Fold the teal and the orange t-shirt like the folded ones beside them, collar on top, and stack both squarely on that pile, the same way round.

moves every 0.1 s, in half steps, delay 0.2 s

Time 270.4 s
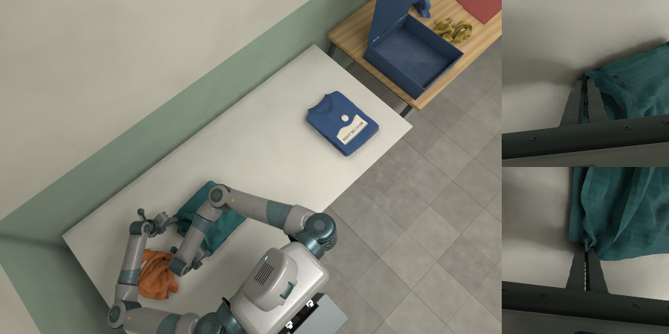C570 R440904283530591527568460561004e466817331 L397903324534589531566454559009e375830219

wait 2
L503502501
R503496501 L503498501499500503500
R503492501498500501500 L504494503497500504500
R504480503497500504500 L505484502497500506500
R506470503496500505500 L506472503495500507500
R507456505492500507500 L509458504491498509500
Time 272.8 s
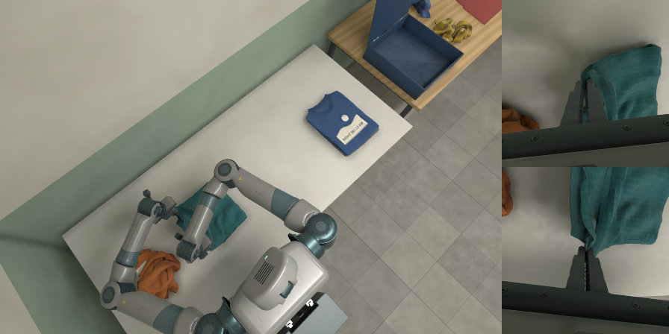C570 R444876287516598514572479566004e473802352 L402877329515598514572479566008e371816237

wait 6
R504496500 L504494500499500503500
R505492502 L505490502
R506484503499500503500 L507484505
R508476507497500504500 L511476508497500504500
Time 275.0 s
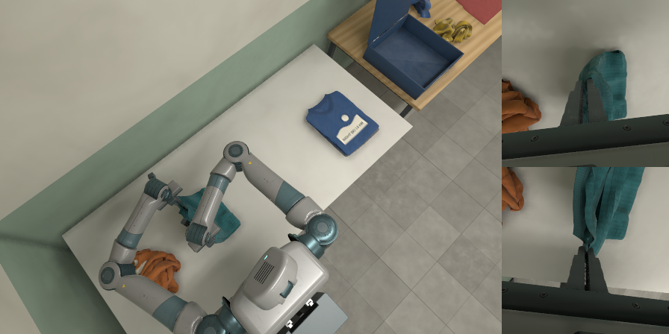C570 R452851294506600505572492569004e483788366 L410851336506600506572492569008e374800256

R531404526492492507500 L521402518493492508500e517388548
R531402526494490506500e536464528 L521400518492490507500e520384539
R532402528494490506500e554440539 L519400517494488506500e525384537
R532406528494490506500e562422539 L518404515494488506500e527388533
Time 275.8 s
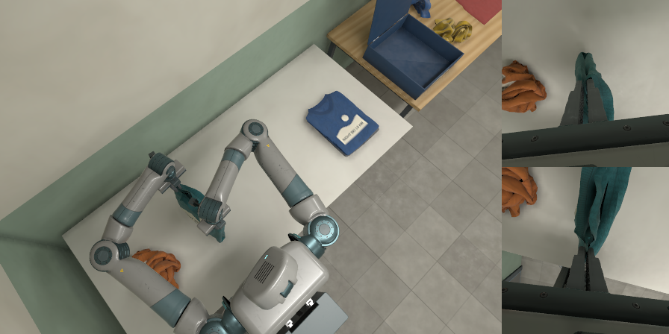C570 R461821303498600498565503576004e499768379 L416821343498600497565504576008e380766270

R527462537495472503500 L497460495496474505500
R527466540495470503500 L492466490495468503500
R524470544495468503500 L489470483495466503500
R522474547495466503500 L487474480495466503500e506468494
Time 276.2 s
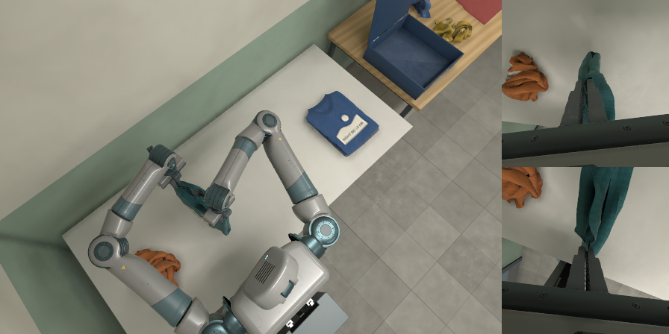C570 R465812309496600493556508582004e510763384 L417812343495600493557508582008e384754272

R520478548495466503500 L486476478495466503500e506458490
R518482549496466502500e562508521 L486480478495466503500e503464489
R515486549496466502500e563494520 L488484479495464503500e502476492
R513490548496466502500e559498515 L488490479494464501500e499488494
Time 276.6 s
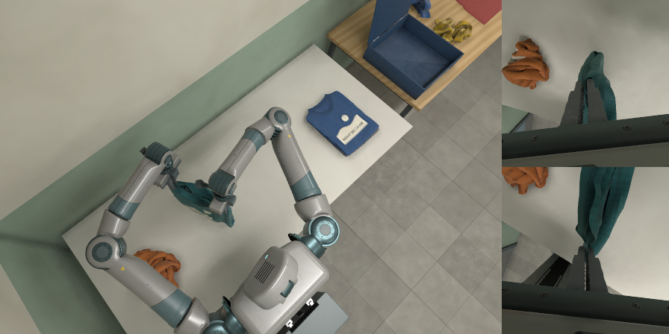C570 R469808317496599489540512591004e520765389 L415808341495599490540511591008e384748270

R511494549496464502500 L489494481494464501500
R509496550496464500500 L491496480496464500500
R506498549496464500500e541514512 L493498479496464500500
R503498551496464500500e539500508 L495498475496464500500
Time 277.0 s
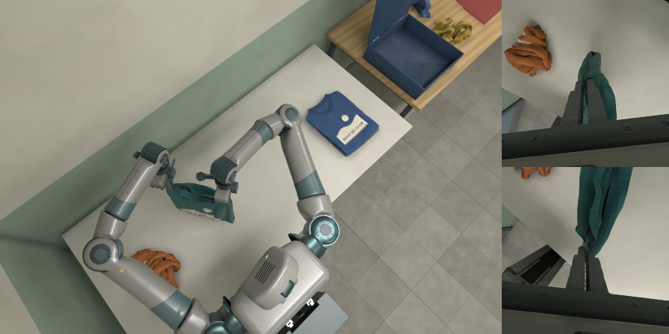C570 R471806324497599486524514596004e530765392 L413806338496599486524514596008e384745268

R502498549496464500500e536498507 L497498474494466501500
R500498550496466500500e527494503 L499496473494466501500
R498498549496466500500e524488503 L503496476495464498500
R494498551496466500500e520492503 L504498477495464498500
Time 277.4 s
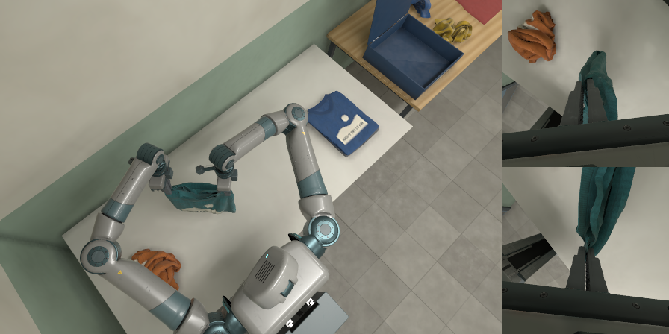C570 R472806334500598482502518598004e536766393 L412806335500598483502517598008e383744266

R493498550496464500500e512490500 L506498478495464498500
R492498548497464499500e506484499 L509498479495464498500
R491498546497464499500e499486498 L512498480496464500500
R488498545497464499500e496482497 L514498481497464499500
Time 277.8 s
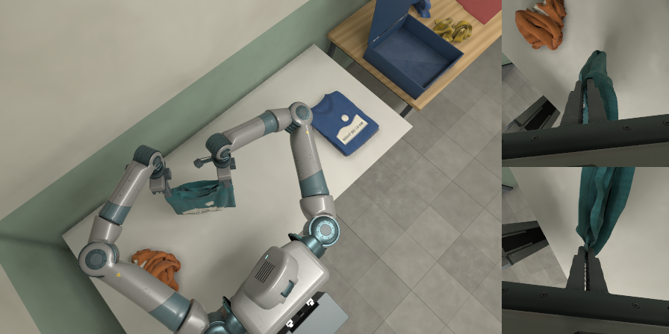C570 R471806343504598479483521596004e540764394 L412806331504598480482521596008e382744264

R488498545497464499500e491480496 L516498480497464499500
R487498543497464499500e490474494 L518498479496464497500
R487498542497466499500e489466492 L518498479496466497500
R486498537497468499500e486466492 L516498480496468497500
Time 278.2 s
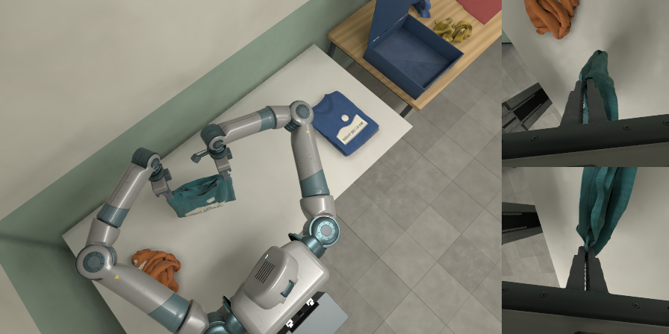C570 R469806351509597479464523590004e540761393 L414806329508597479463522590008e381743262

R486496533500470500500e486468492 L514496481496470497500
R489496529500474500500e484476493 L515498482497474499500
R488498525500478500500e483484494 L515498485497478499500
R491498521500482500500e483486494 L513498486497480499500
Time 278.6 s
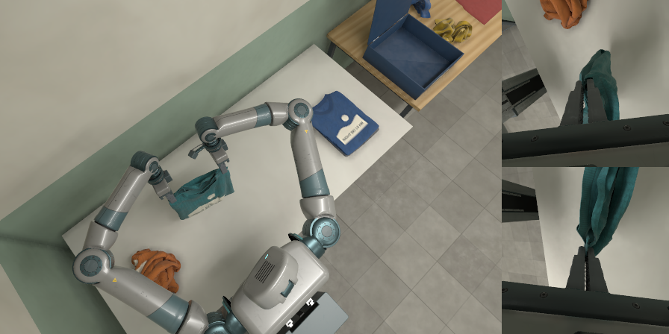C570 R466806357514597479448525581004e538756392 L417806326513597479448525582008e379743259

R494498517500484500500e485486494 L509498488499484498500
R493498513500488500500e487484493 L508498489499488498500
R495498507500490500500e488488495 L507498492500490500500
R496496505 L505498493
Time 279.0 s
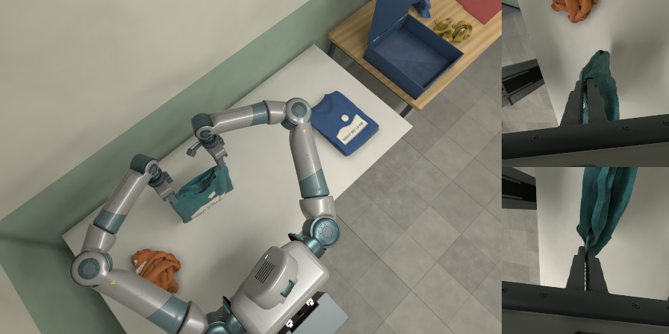C570 R465806361516597480439526575004e536753391 L419806324516597479439526575008e378742258

L504496495500496500500
hold
hold
hold
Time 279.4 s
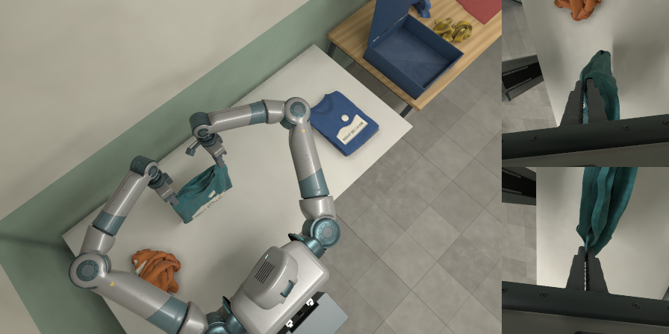C570 R464806363517597481436526572004e535751391 L419806323517597480436526572008e378742257

hold
hold
R502498495 L500498496
hold
hold
